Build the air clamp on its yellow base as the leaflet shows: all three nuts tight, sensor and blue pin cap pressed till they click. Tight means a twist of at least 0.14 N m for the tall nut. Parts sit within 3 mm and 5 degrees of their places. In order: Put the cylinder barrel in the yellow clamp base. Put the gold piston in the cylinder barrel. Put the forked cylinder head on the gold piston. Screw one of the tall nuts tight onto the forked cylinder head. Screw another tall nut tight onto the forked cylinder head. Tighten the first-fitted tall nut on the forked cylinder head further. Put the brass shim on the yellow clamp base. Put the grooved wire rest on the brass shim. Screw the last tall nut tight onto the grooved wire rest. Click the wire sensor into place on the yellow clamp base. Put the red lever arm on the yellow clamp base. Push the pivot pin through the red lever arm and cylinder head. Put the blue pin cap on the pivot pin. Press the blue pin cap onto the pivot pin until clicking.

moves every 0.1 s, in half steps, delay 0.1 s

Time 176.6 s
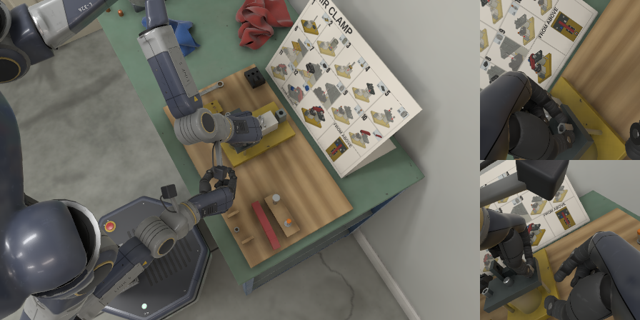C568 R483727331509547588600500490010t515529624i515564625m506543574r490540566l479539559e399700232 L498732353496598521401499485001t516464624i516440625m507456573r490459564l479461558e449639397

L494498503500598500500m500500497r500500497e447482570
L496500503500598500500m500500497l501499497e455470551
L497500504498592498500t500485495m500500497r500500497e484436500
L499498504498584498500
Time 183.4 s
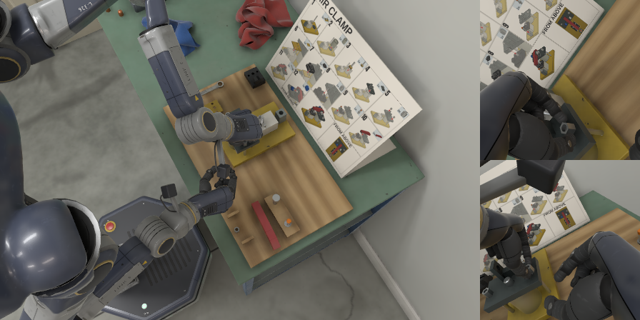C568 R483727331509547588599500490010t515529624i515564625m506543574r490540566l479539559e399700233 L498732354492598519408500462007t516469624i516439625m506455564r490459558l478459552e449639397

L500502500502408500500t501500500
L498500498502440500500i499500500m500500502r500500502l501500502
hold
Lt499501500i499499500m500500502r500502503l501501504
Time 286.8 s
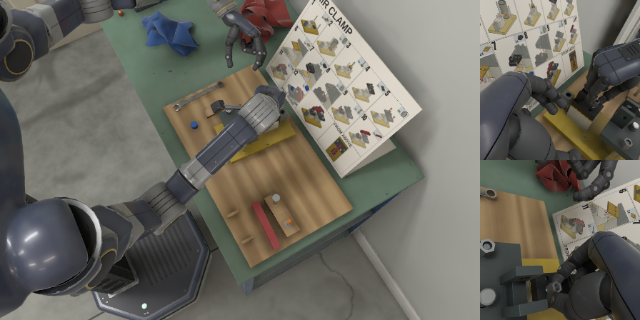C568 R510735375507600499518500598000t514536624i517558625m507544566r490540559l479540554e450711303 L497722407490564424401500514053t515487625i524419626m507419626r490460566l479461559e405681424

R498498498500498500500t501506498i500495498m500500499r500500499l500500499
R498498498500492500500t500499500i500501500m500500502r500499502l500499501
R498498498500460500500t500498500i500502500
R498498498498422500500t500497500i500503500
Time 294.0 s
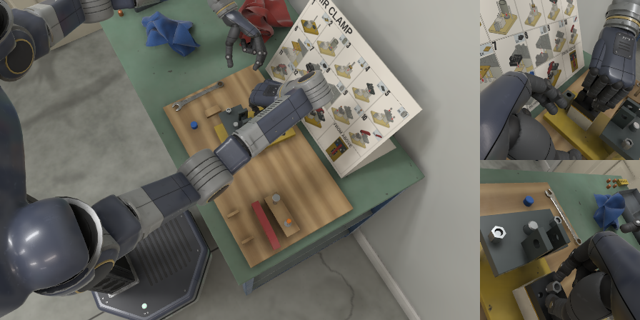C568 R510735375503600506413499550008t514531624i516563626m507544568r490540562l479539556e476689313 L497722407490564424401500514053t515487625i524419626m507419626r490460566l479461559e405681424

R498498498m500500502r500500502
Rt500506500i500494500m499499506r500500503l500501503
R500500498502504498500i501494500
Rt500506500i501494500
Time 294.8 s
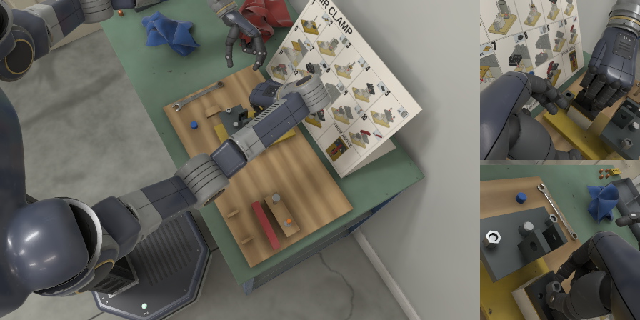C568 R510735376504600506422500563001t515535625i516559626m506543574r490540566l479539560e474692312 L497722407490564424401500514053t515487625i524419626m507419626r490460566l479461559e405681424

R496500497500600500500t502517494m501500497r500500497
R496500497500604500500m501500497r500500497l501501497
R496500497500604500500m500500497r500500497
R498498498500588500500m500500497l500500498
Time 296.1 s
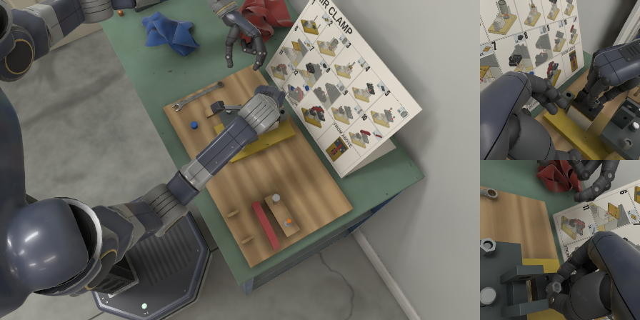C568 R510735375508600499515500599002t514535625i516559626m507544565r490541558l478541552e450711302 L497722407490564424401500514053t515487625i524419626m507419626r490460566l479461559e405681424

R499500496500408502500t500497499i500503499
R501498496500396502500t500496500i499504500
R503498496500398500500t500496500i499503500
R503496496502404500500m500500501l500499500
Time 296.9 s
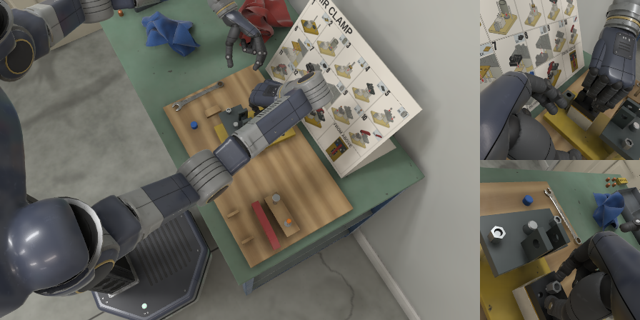C568 R511735375503600506413500550010t514529624i515564626m507544569r490541560l479539556e476689313 L497722407490564424401500514053t515487625i524419626m507419626r490460566l479461559e405681424

Rr500500504l500500502
Rt500504500i501494500m500499503r500500503l500500503
R498498498500504500500t500505500i501493500
Ri501493499m500499502
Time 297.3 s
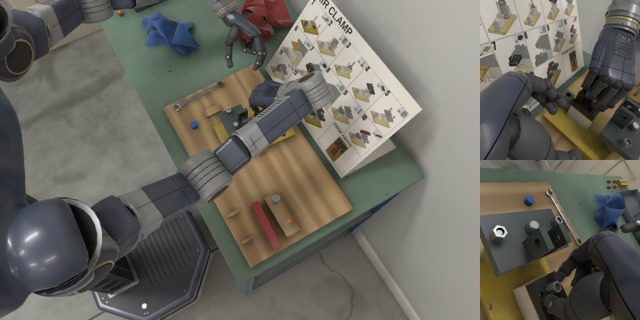C568 R511735375503600506413500550006t515532624i516562626m506544573r491540566l479539558e476689313 L497722407490564424401500514053t515487625i524419626m507419626r490460566l479461559e405681424

Rt500504500i500498499
R499500496500508500500
R498500498500540500500t500505498i501491497m500500499r500500499
R496500497500574500500t501510496i502485495m500500497r500500497l500501498
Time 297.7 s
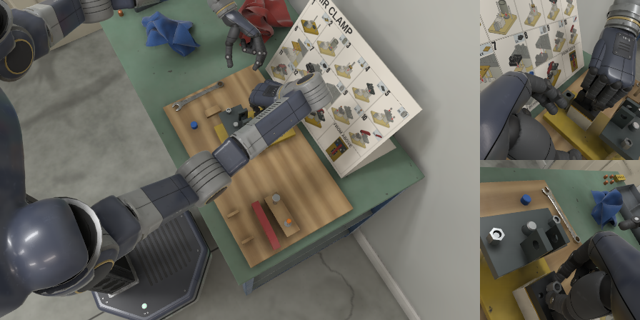C568 R510735375503600506418500557002t515535625i516560626m506543574r491540567l479539559e476690313 L497722407490564424401500514053t515487625i524419626m507419626r490460566l479461559e405681424

R496500497500594500500t502515494i503481493l501500497e425570472
R496498497500602498500i503483494m500500497r500500497
R499498496500606498500m500500497r500500497l501501497
R498498498500604500500m500500497l501500497
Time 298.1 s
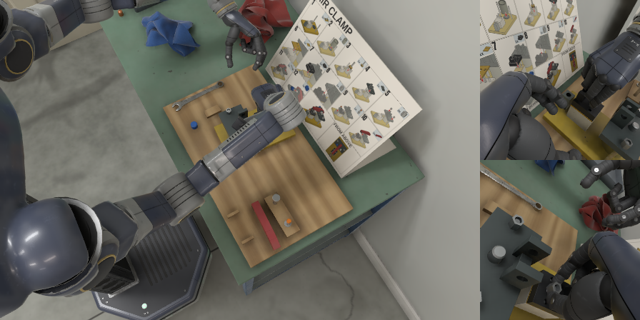C568 R510735376507600502476500597000t514535624i516558625m506544571r491540563l479539557e460705307 L497722407490564424401500514053t515487625i524419626m507419626r490460566l479461559e405681424

R498498498502568500500m500500497r500500497
R498498498502526500500m500500497r499500497l500500498
hold
Rm500500497r500501497l500501498
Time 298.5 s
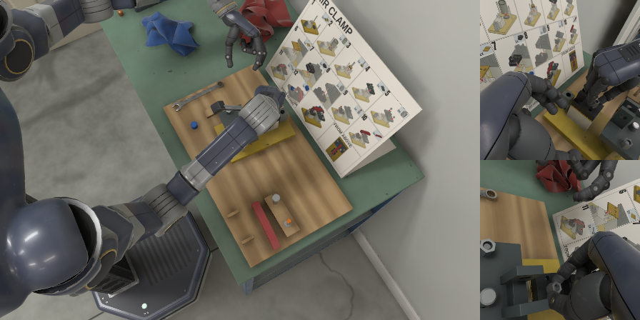C568 R510735375507600500518499598000t514535624i516558626m506544567r490540560l479539554e450711302 L497722407490564424401500514053t515487625i524419626m507419626r490460566l479461559e405681424

Rt503513496i502486495
Rt501505498i501494498m500500499r500500499l501500500
R498498498498494500500t500499500i500501500m500500502r500499502l500499501
R499498496498460500500t500498500i500502500m500500502
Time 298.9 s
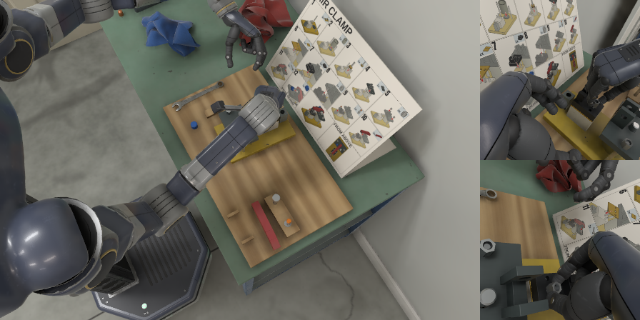C568 R510735376507600499517499599002t514535624i516558626m506544565r490540558l479540552e450711302 L497722407490564424401500514053t515487625i524419626m507419626r490460566l479461559e405681424

R499498496500420500500t500497500i500503500l500500501
R501500496500400500500t500497500i500503500e570454533
R501498496500396500500
R500496498502400502500t500499500
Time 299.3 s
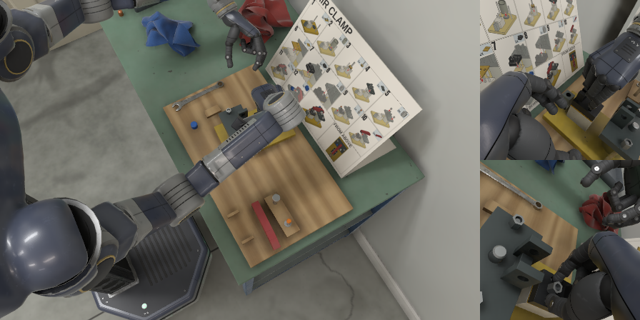C568 R510736375507600502458501591007t514531624i516562626m506544567r491539560l479539554e460705307 L497722407490564424401500514053t515487625i524419626m507419626r490460566l479461559e405681424

R501498496502406502500i499501500m500500502r500500502l500500502
R501498494502430500500m500499504r500501504l500500503
R499496494500468500500l500500503
Rt501499501m500499504r499501503l500500503
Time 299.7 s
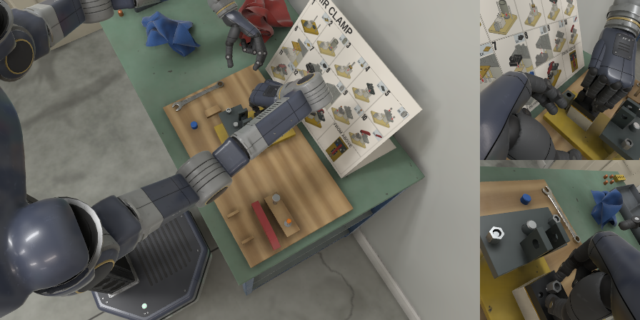C568 R511735375503600506414499551007t514531624i515563626m506543570r491540562l479539556e476690313 L497722407490564424401500514053t515487625i524419626m507419626r490460566l479461559e405681424

Rm500500502r499500502
Rm500500502r500500502l500500502
Rt500506500i501493500m500501502r500500502l500500502
R500500498500502500500
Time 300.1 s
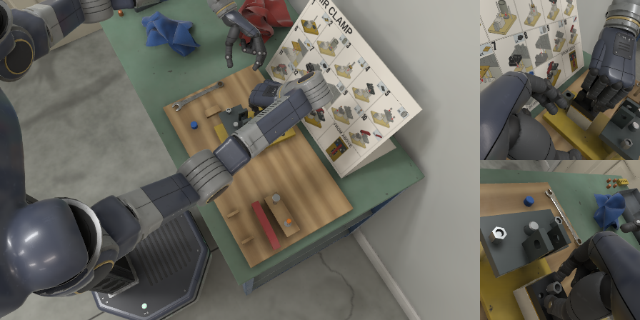C568 R510735375503600506414500550008t515530625i515563626m507543573r490540565l479539558e476689313 L497722407490564424401500514053t515487625i524419626m507419626r490460566l479461559e405681424

R498500498500504500500t500506500i501493500
R498498498t500506500i500498499
R498498498502522498500t500506498i501491497r500500499
R498500498500558498500t501512496i502486495m500500497r500500497l501500498
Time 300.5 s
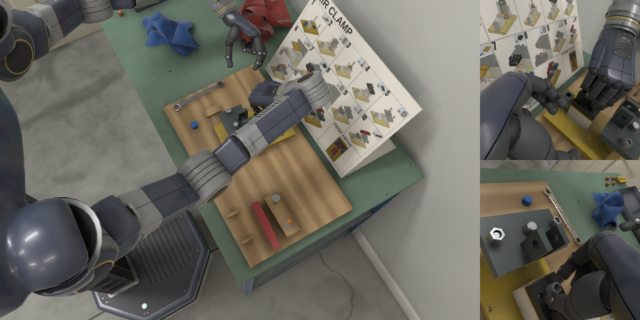C568 R510735376503600506416500554002t515535625i516560626m507544574r490540566l478539560e476689313 L497722407490564424401500514053t515487625i524419626m507419626r490460566l479461559e405681424

R496500497500586500500t501516493i503481493
R498500498500600500500t502517494m500500497r500500497l501500497e423566472
R498500498500604500500i503483494m500500497r500500497
R498500498500606500500m500500497l501500498
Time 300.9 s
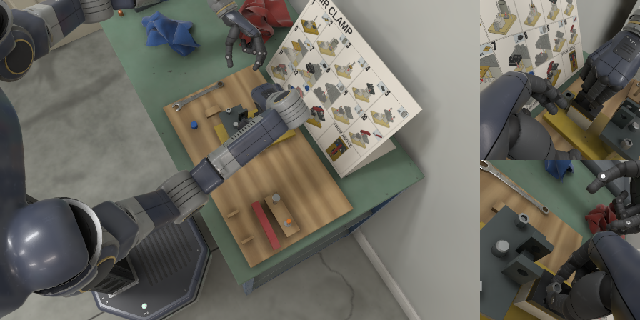C568 R510735376506600502467500594000t514535624i516558626m507544571r490540563l479539557e463703308 L497722407490564424401500514053t515487625i524419626m507419626r490460566l479461559e405681424

R498498498502588500500t503516494m500500497r500500497l500500498
R498498498502546500500
R498498498500514500500m500500497r500500497l500500498
hold
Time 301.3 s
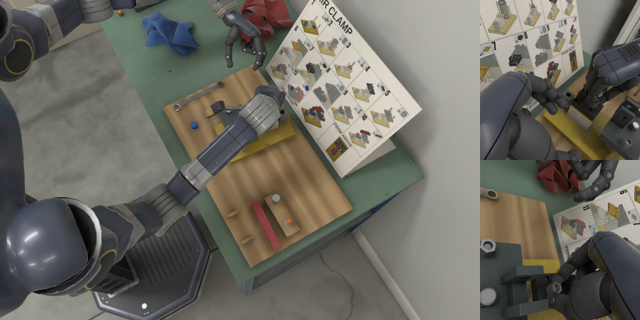C568 R510735376506600500518499598000t514535624i516558626m507544568r490540560l479540555e451711302 L497722407490564424401500514053t515487625i524419626m507419626r490460566l479461559e405681424

Rt504517494m500500497r500501497l500501498
R499498496t502510497i501490497m500500499r500500499l500500499
R499498496500496500500t500502500i500498500m500500501r500500501l500500501
R499498496500480500500t500499500i500501500m500500502
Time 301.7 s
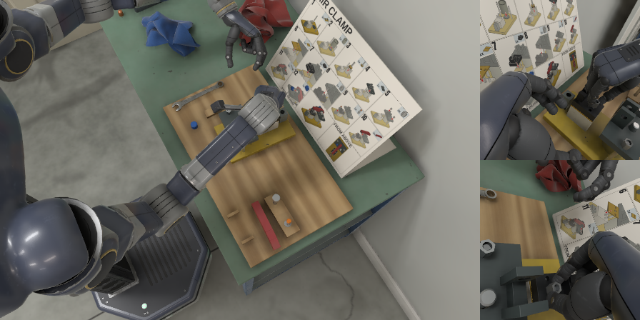C568 R510735376507600499518499598001t514535624i516558626m507544565r490540558l478540553e451711302 L497722407490564424401500514053t515487625i524419626m507419626r490460566l479461559e405681424

R499500496498440500500t500497500i500502500
R501500496498408500500t500496499i500503499
R503498496500396500500t500495500i499505499m500500501r500500501l500500501
R501498496502398500500t501497500m500499503r500500502l500500502e578434538
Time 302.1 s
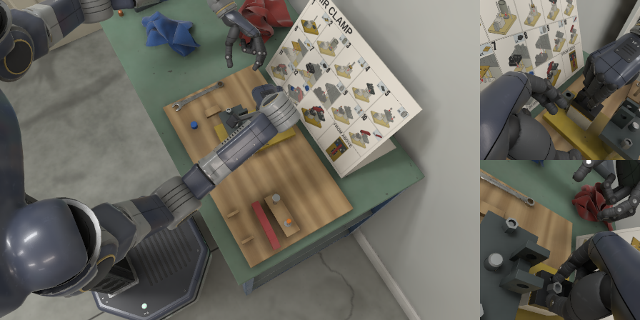C568 R510736375507600502468501595006t514532624i516561626m507544567r490540559l478540554e459707305 L497722407490564424401500514053t515487625i524419626m507419626r490460566l479461559e405681424

R501498496502404502500t501499500m500499505l500500503
R499496496502414502500i500501500m499500505r500500502
R499496496502448500500i500499500m499500502r500500502
R499498496500482500500m500500502r500500502l500500502
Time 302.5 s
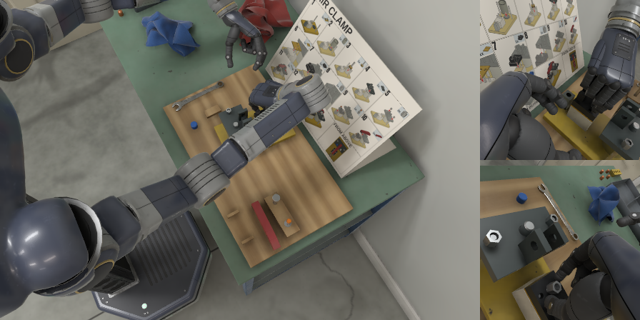C568 R510735376503600506415499553009t515530624i515565626m506543572r490540562l478540557e475691312 L497722407490564424401500514053t515487625i524419626m507419626r490460566l479461559e405681424

Rm500500502r500500502
Rr500500502
Rt500503500i500495500r500500503l501499501
R498498498500504498500t500504500i500494500
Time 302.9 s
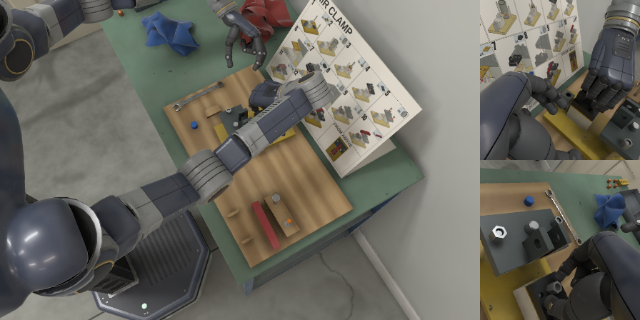C568 R510735375503600506413499550009t515530624i515564626m506543574r490540564l478540559e476689313 L497722407490564424401500514053t515487625i524419626m507419626r490460566l479461559e405681424

Ri501494500
R498498498500502500500t500504500i500498499
R499500496500508500500t500503500i500499499
R499500496500540500500t501500500i500496499
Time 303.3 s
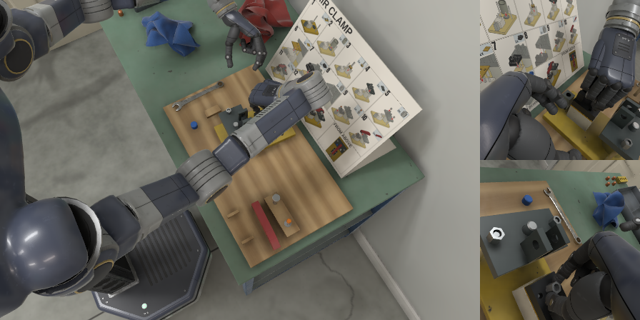C568 R510735376503600506415500552003t515534624i516560626m506543574r490540566l479539559e476689313 L497722407490564424401500514053t515487625i524419626m507419626r490460566l479461559e405681424

R498500498500574500500t501505498i502490497m500500499r500500499l500500499
R496500497502594500500t501511496i502485495m500500497r500500497l500500497
R496498497500602500500t502515495i503483494l501500497
R498498498500604500500m500500497r500500497e423552472
